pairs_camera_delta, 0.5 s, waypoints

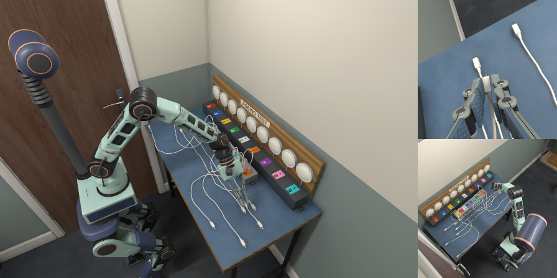R 151 266 1080, 39 91 14, -91 41 -11, 11. Base. Camera 1024, -4 -75 -66

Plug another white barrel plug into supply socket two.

position x=-48 y=-178 z=+80 rotation rx=+33.4 ry=+5.3 rz=+2.2 grip=-11
